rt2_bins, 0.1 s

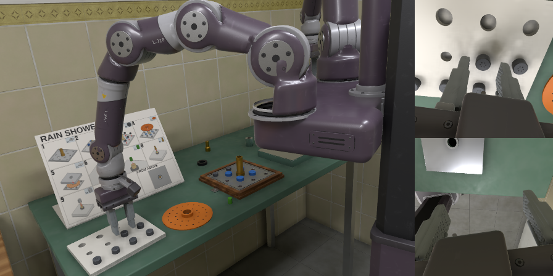R 263 -490 316, 0 0 -100, 0 -100 0, 94. L 466 327 42, -1 0 -100, -25 -97 1, 36. Base. Camera -211 756 510, 61 -73 -31, -79 -61 -10

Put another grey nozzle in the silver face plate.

0 128 128 128 128 128 128 0 128 128 128 128 128 128 157 128 128 128
